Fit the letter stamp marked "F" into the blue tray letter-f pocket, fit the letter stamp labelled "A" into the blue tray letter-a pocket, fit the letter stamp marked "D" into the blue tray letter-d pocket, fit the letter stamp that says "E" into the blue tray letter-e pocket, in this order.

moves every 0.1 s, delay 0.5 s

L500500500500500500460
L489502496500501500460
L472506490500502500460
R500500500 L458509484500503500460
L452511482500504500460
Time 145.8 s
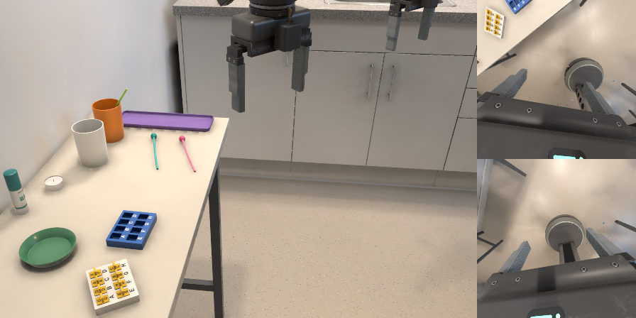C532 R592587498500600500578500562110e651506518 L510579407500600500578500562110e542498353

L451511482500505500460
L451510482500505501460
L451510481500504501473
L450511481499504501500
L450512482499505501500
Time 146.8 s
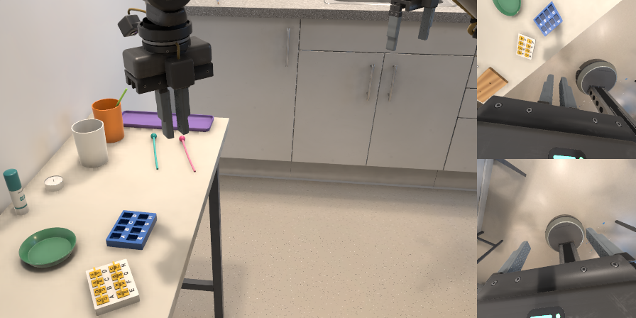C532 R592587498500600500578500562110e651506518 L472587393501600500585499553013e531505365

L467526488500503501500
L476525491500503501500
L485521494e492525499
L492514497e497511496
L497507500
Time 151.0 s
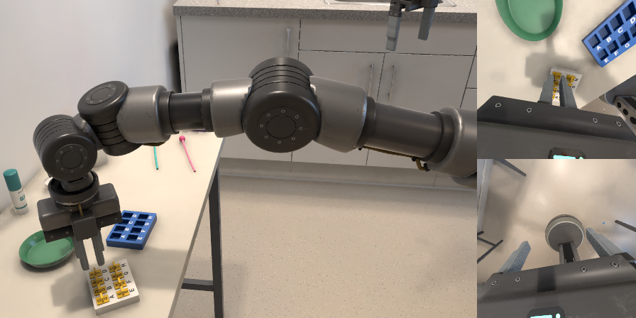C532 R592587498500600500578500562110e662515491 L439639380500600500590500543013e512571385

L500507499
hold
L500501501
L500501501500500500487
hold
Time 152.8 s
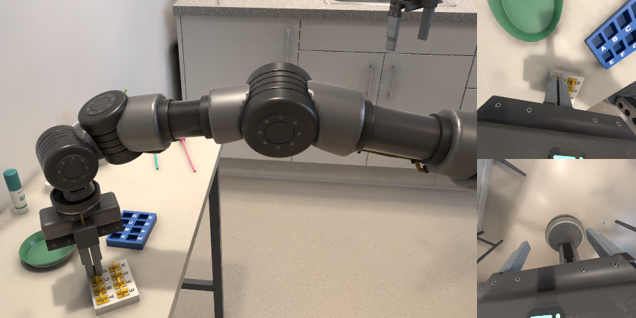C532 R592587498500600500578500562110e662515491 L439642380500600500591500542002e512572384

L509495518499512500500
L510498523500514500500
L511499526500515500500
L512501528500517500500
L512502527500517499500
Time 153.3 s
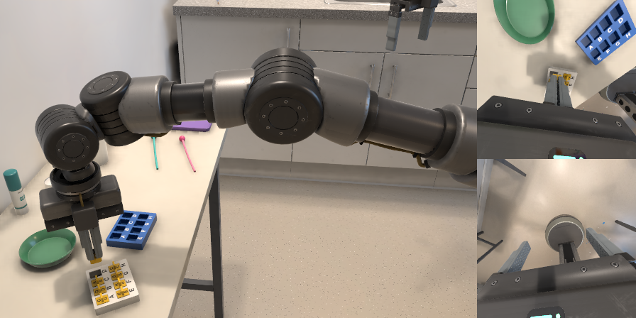C532 R592587498500600500578500562110e662515491 L440635383500600500593500537002e513568386

L511503526501516499500
L510505525501515500500
L509506521500513500500
L507505516500511500500
L505504511500507500500
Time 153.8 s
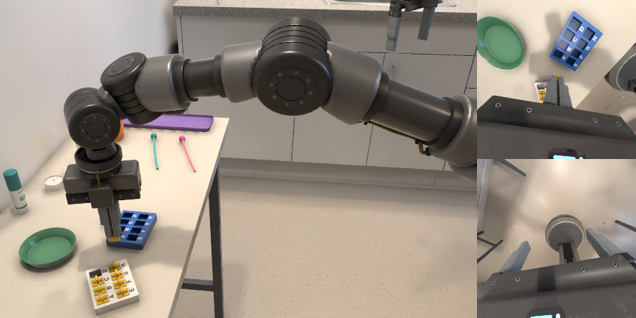C532 R592587498500600500578500562110e662515491 L445635395500600499599500511002e516559389

L503503507500504500500
hold
L501500501
hold
hold
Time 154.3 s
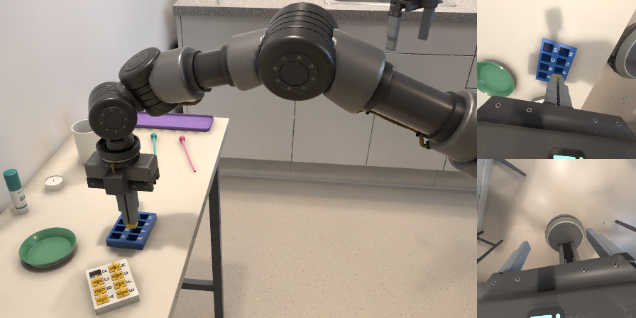C532 R592587498500600500578500562110e662515491 L449638406500600500599500487002e518555393

L500502500
L500504500501501501500
L500506500
L500506500
L501506500
L501506501
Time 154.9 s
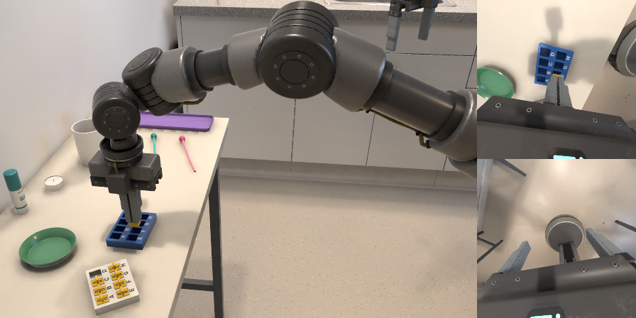C532 R592587498500600500578500562110e662515491 L450638407500600500599500485002e519555394

L500506500
L500506500
L500505500
L500504500
L500502500
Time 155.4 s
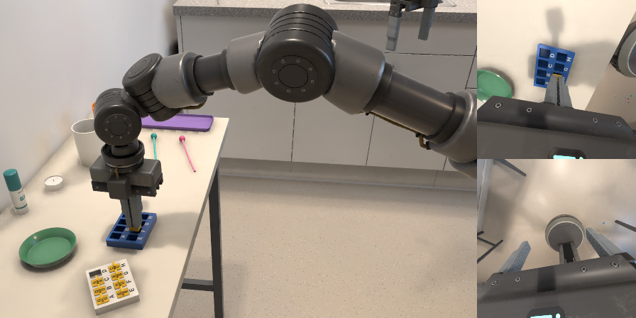C532 R592587498500600500578500562110e662515491 L450641407500600500599501484002e518556393

hold
hold
L500500500500500500511
hold
hold
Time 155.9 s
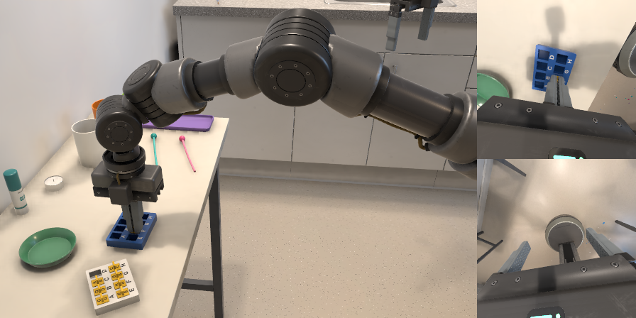C532 R592587498500600500578500562110e662515491 L450644407500600500599501484002e517557392

hold
hold
L501498500
L501495500
L500491500
L499488499500499500500
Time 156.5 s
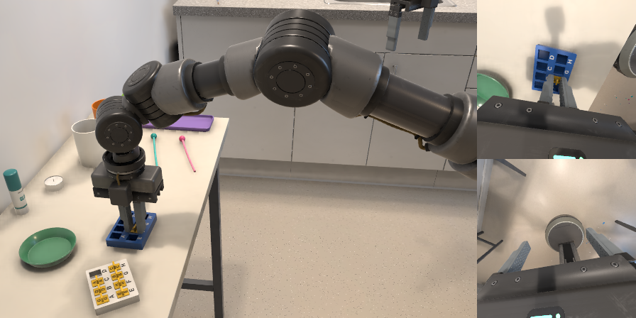C532 R592587498500600500578500562110e662515491 L450644407500600500599501484013e517557392

L499486496500498500500
L498487491500495500500
L496489486499492500500
L494492479499489500500
L492495473500486499500
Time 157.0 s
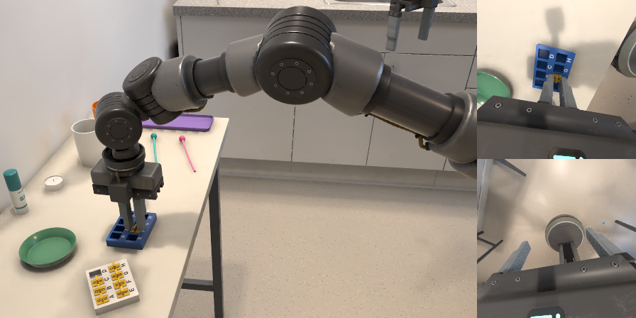C532 R592587498500600500578500562110e662515491 L450642407500600500599500484013e518556392

L491498467500483500500
L491501465500481500500
L490503465500481500500
L490504467500482500500
L491505470500484500500
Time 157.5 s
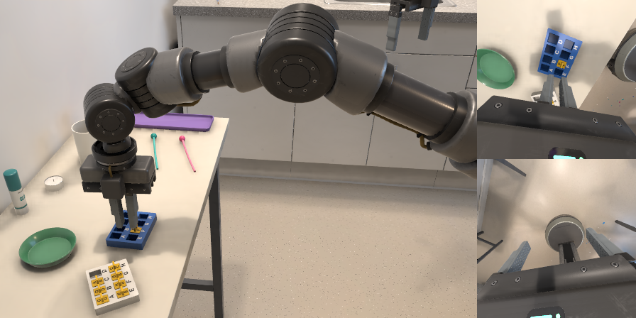C532 R592587498500600500578500562110e662515491 L448636400500600500600500498013e518555391

L493506475500487500500
L495505482499490500500
L497503489499494500500
L499501494500497500500
hold
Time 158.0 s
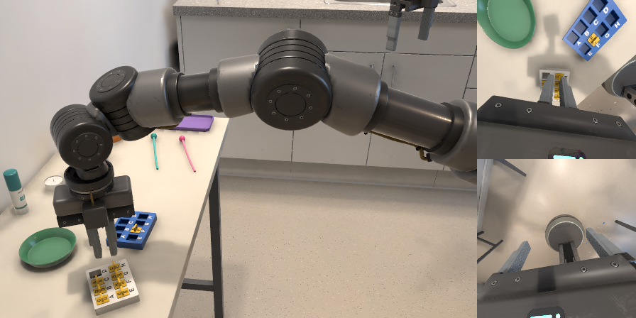C532 R592587498500600500578500562110e662515491 L443637383500600500595500530013e515562384

hold
hold
hold
hold
L499503500
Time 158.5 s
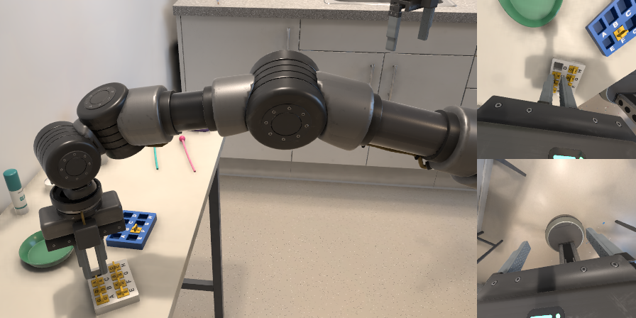C532 R592587498500600500578500562110e662515491 L441639375500600500591500542013e513567381

L499506500500499500500
L500509500
L500509501
L500508500
L500506500
L500504500
hold
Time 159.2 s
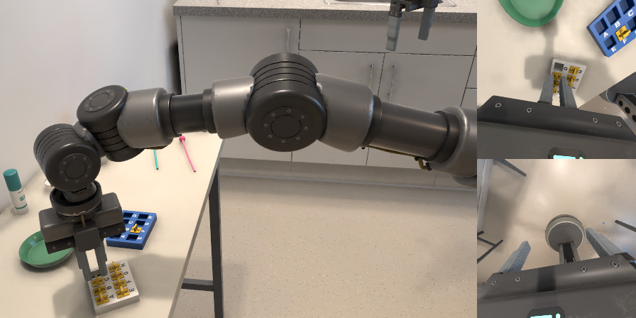C532 R592587498500600500578500562110e662515491 L441640375500600500590500543013e513569381

hold
L501501500500500500487
hold
hold
hold
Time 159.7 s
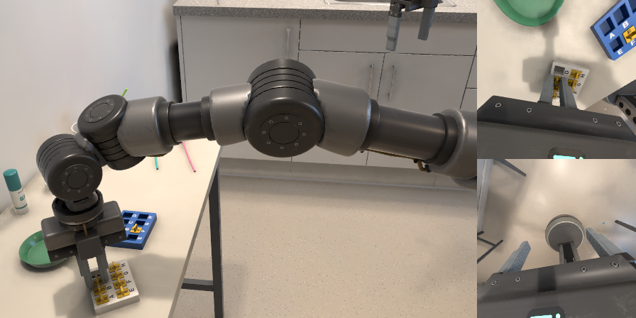C532 R592587498500600500578500562110e662515491 L441644376500600500590500543013e513570381

hold
hold
L500499500
L500497500
L500492500
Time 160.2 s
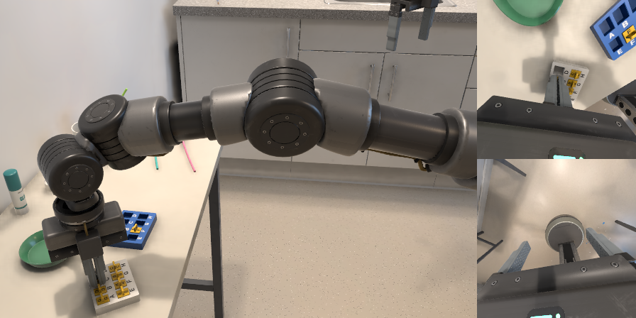C532 R592587498500600500578500562110e662515491 L441644376500600500590500543002e513570381

L500488500
L500485501
L500484502500501500500
L500485505500503500500
L501488509500506500500
L501493514500509500500
L501496519500511500500
L501498524500514500500
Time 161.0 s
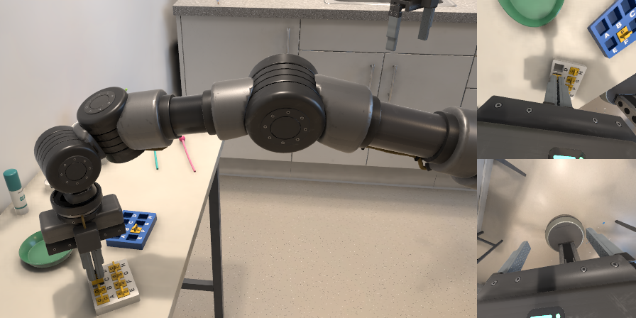C532 R592587498500600500578500562110e662515491 L441640376500600500590500543002e513568381

L501499527500516500500
L501501528500517500500
L501502529500517501500
L502504528500517500500
L501504526500516500500
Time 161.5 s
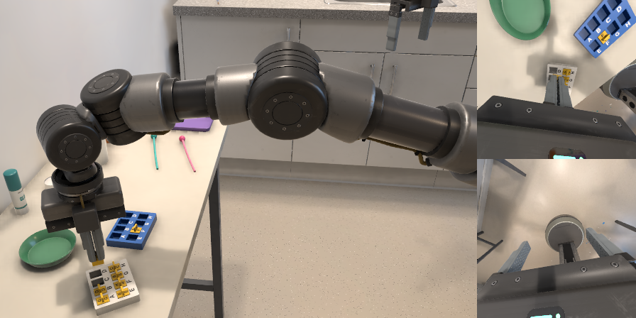C532 R592587498500600500578500562110e662515491 L441635381500600500595500532002e514565385

L501505521500513500500
L500505517501510500500
L500504511501507500500
L500503507500504500500
L501501504500502501500
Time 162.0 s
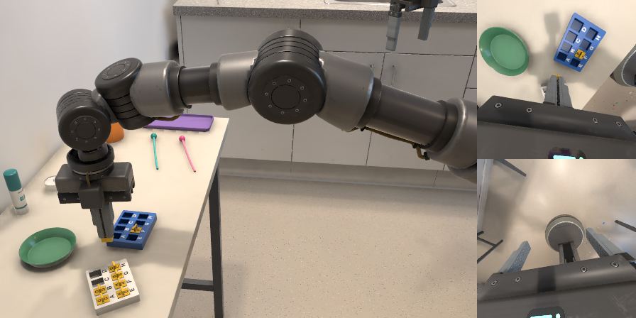C532 R592587498500600500578500562110e662515491 L441636395500600500600500502002e515563392

hold
hold
L500500499
hold
L500501500
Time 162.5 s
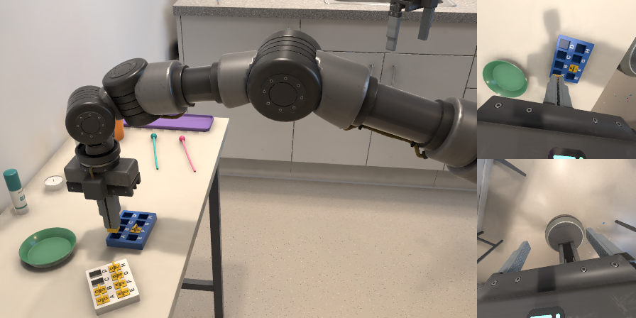C532 R592587498500600500578500562110e662515491 L441638403500600500599500486002e515565396

L500502500
L501504500500501499500
L500506500
L500507500500500500500
L500507500
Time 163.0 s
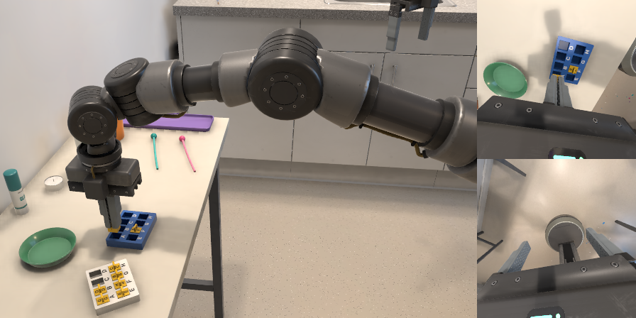C532 R592587498500600500578500562110e662515491 L441638404500600500599500485002e515564396

L501506500
L501506500
L500505500
L500504500
L500503500
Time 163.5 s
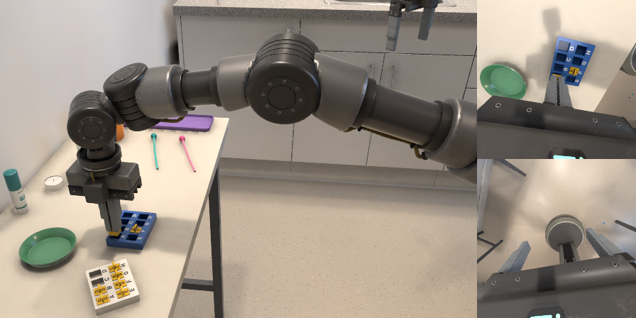C532 R592587498500600500578500562110e662515491 L441641404500600500599500484002e515566396

hold
hold
hold
L500500500500500500511
hold
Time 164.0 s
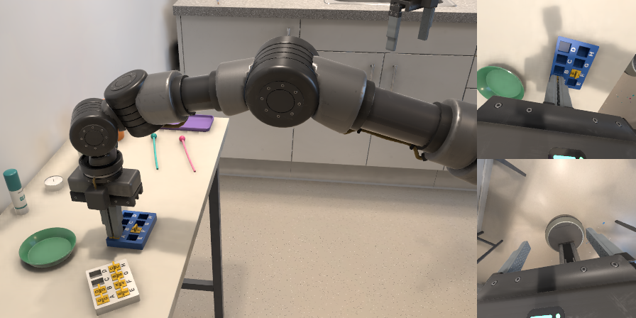C532 R592587498500600500578500562110e662515491 L441644404500600500599500485002e514567395

hold
hold
L500499500
L500498500
L501495500
L501491500
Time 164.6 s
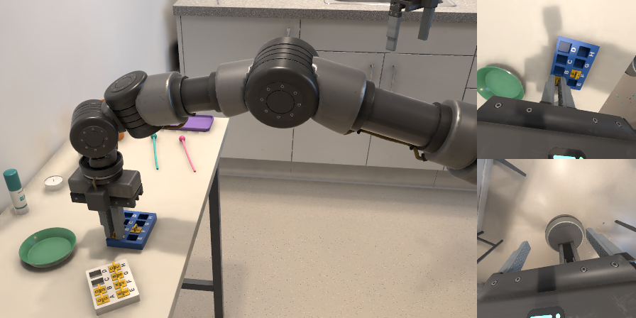C532 R592587498500600500578500562110e662515491 L441644404500600500599500485013e514567395

L501488499
L500486496500498500500
L500487491500495500500
L500489485500492500500
L501492478500489500500
L502495472500485500500
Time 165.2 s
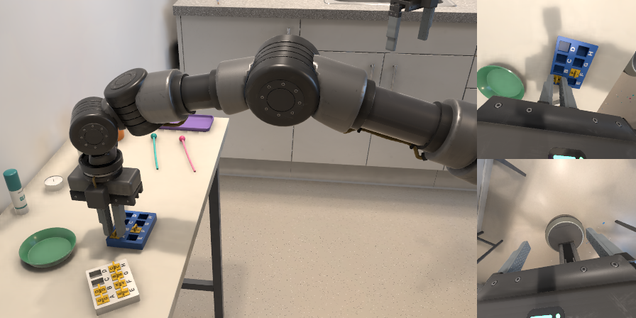C532 R592587498500600500578500562110e662515491 L442642403500600500599500485013e514566395

L502498467500483500500
L502500464499481500500
L501502464499481500500
L501504466500482500500
L501505469500484500500
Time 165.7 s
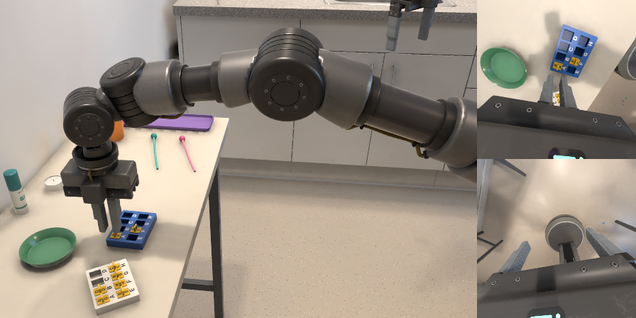C532 R592587498500600500578500562110e662515491 L442636398500600500600500495013e515563392

L502505474500486500500
L501505481500490500500
L501503489500494500500
L501502494499497500500
hold
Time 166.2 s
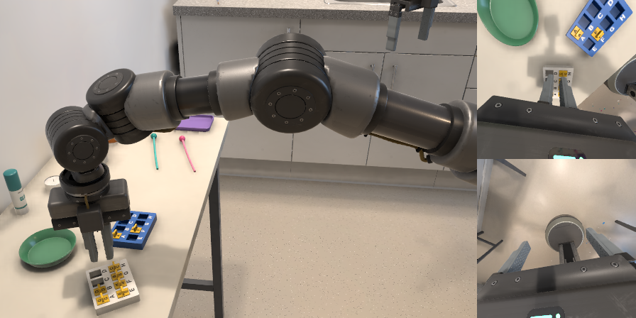C532 R592587498500600500578500562110e662515491 L442637380500600500596500527013e515563382

hold
hold
L500503500
L501506500500499500500
L501508500
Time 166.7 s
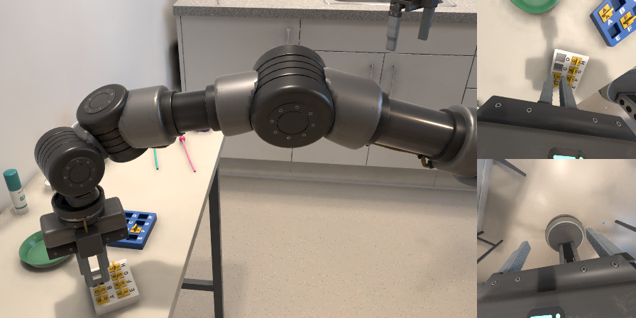C532 R592587498500600500578500562110e662515491 L443639371500600500591500542013e515564377

L500509500
L500508500
L500506500
L500503500
L500502500
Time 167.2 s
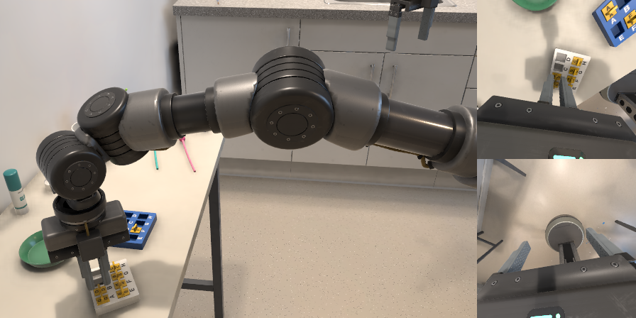C532 R592587498500600500578500562110e662515491 L443641371500600500590500543013e514565377

hold
hold
L501500500500500500487
hold
hold
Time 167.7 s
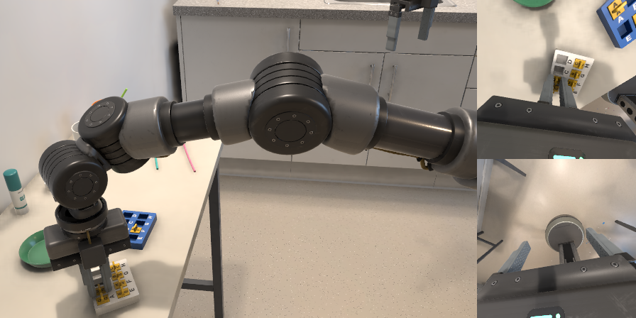C532 R592587498500600500578500562110e662515491 L443644371500600500590500543013e514567377

hold
hold
hold
L500498500
L500496500
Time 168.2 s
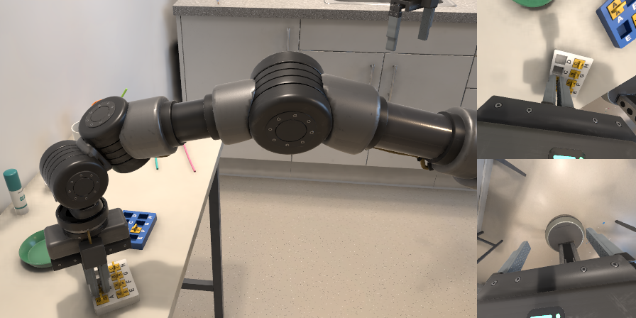C532 R592587498500600500578500562110e662515491 L443644371500600500590500543002e514566377

L500492500
L500489500
L500486501
L500484503500501500500
L500485509500503499500
L501488515500505499500
L501493524500509500500
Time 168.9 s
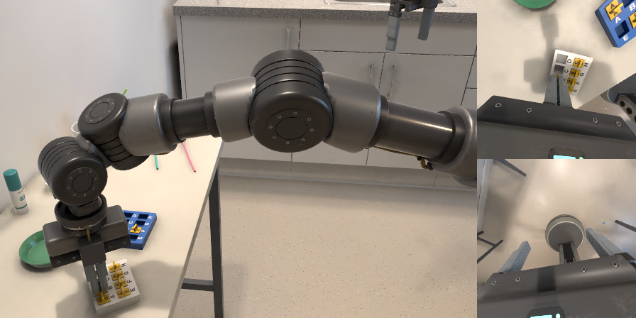C532 R592587498500600500578500562110e662515491 L443642371500600500590500543002e514566377

L501496532500512500500
L501498540500514500500
L501499546501516500500
L501501548501517500500
L502502547500517500500
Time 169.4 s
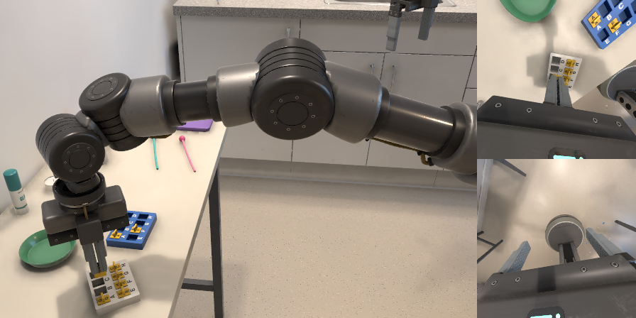C532 R592587498500600500578500562110e662515491 L443635375500600500592500538002e515563380

L502504546500517500500
L501504544501516500500
L501505537501513500500
L501506529500511500500
L501505519500507500500
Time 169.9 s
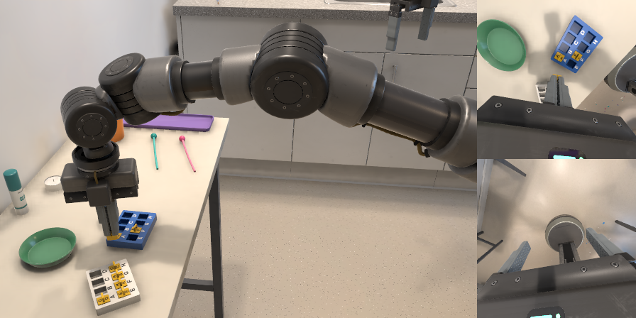C532 R592587498500600500578500562110e662515491 L443635397500600500599500512002e516561391

L500503512500504500500
L500500506501502501500
hold
L500499499
L500500499
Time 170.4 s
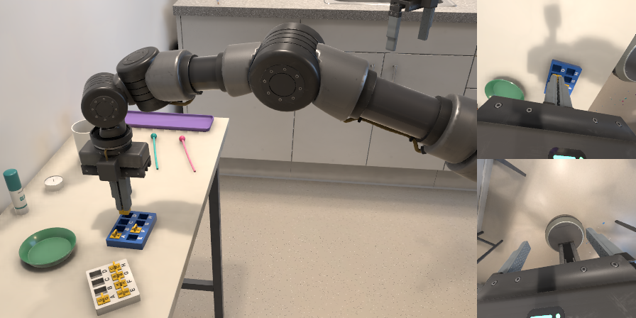C532 R592587498500600500578500562110e662515491 L444638416501600499599499488002e516564402

hold
L500501500
L500503500
L500505500
L500506500
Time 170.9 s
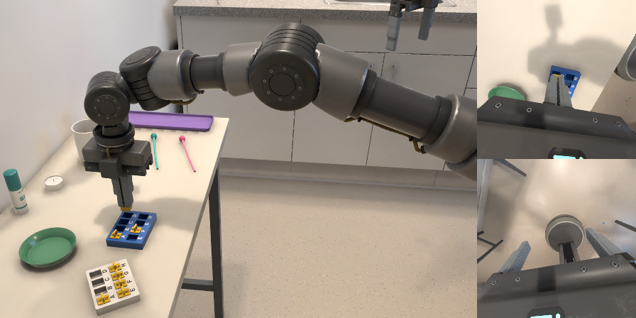C532 R592587498500600500578500562110e662515491 L444638418500600500599500485002e516565404

L500507500
L500506500
L500506501
L500506501
L500505500
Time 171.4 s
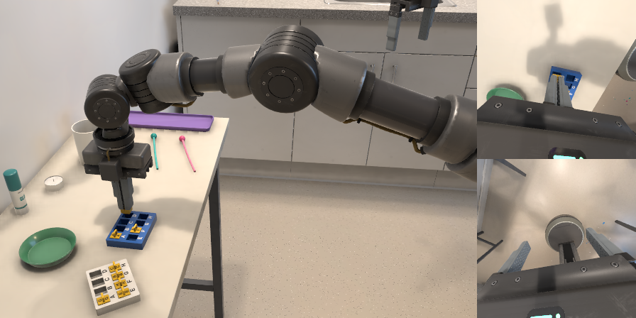C532 R592587498500600500578500562110e662515491 L444640418500600500599500485002e516565404

L500504500
L501503500
hold
hold
hold
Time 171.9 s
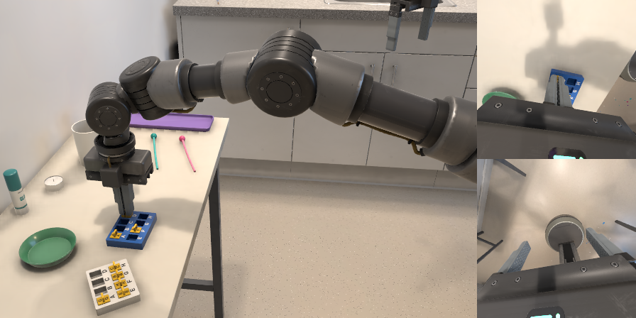C532 R592587498500600500578500562110e662515491 L444643419500600500599500485002e515567404

L500500499500500500511
hold
hold
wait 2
L500499500
L500497500
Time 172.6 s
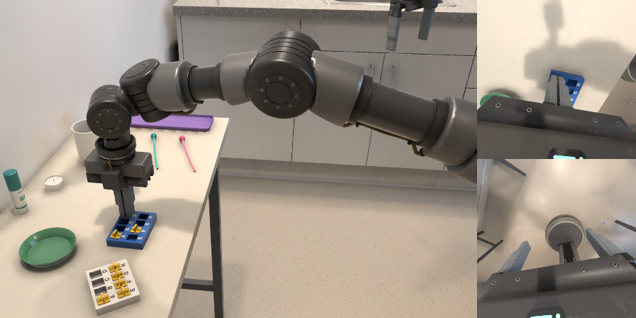C532 R592587498500600500578500562110e662515491 L444644418500600500599500485002e515567403

L500493501
L500489500
L501487496500499500500
L502486491500497500500
L504487483500494500500
L505489474500491499500
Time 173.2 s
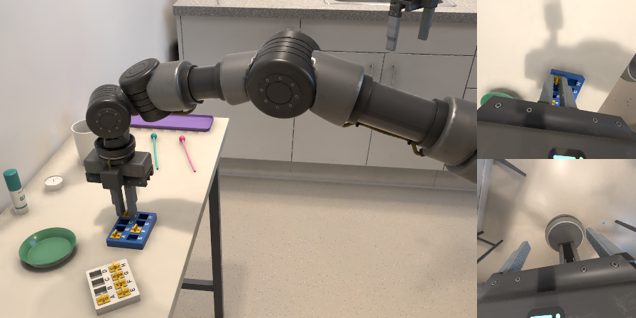C532 R592587498500600500578500562110e662515491 L444643418500600500599500485013e515567403

L507493463500487499500
L508497454499484500500
L509499448499482500500
L509501447500481500500
L509503448500481500500
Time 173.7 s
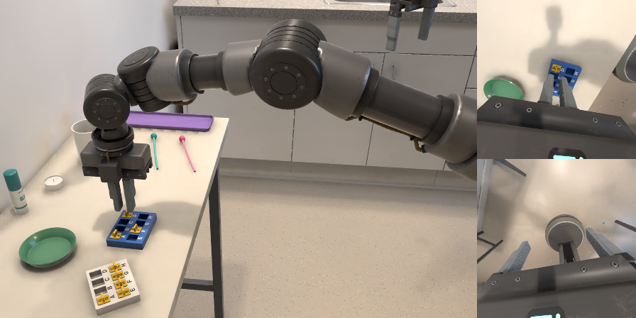C532 R592587498500600500578500562110e662515491 L445637413500600500600500491013e516563401

L509505451500483500500
L508505458499485500500
L506505466499488499500
L504504478500492499500
L503503486500495500500
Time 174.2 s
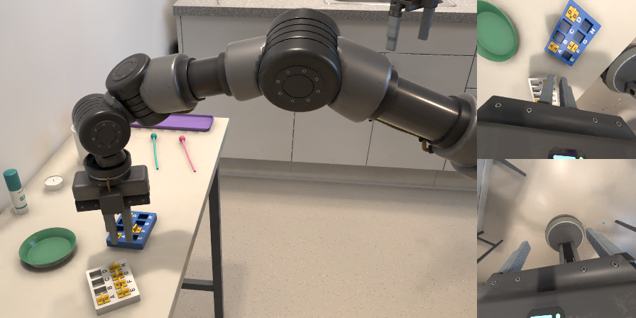C532 R592587498500600500578500562110e662515491 L449636389500600500598500522013e518555384

hold
hold
hold
L500500500
hold
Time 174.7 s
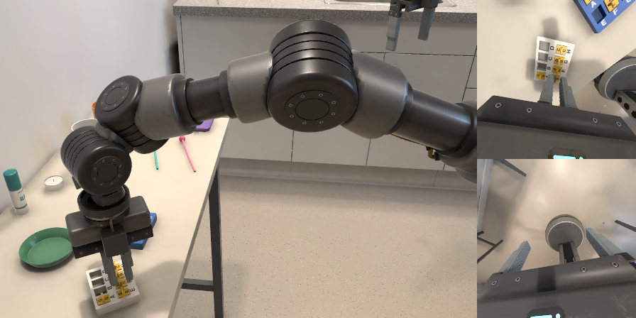C532 R592587498500600500578500562110e662515491 L452639371501600501591499542013e519555370

L500501500500499500500
L501504500
L501507500500499500500
L501509500
L500509500
L500508500
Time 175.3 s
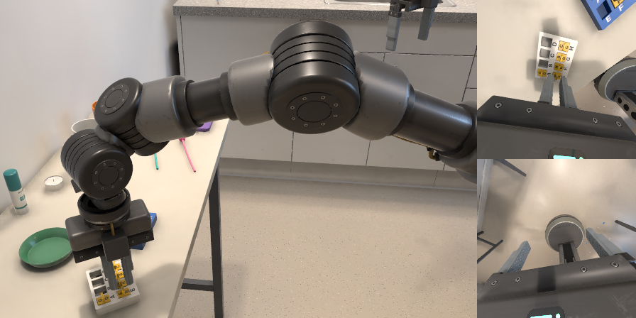C532 R592587498500600500578500562110e662515491 L452639370500600500590500543013e519555369

L500505500
hold
L500501500
L500500500500500500487
hold
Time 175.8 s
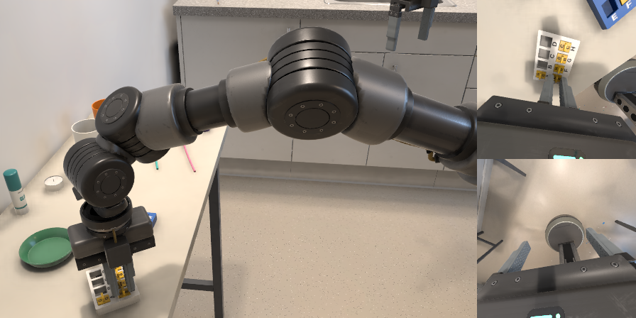C532 R592587498500600500578500562110e662515491 L452643370500600500590500544013e519557368

hold
hold
hold
hold
L501499500
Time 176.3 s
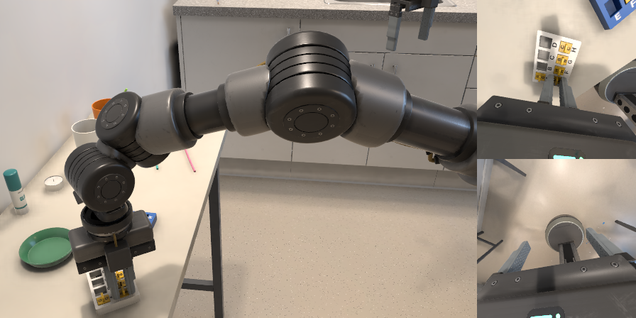C532 R592587498500600500578500562110e662515491 L452644370500600500590500544013e518558368

L501496500
L500492500
L500488500
L500485501
L500484503500501500500
L500486506500503500500
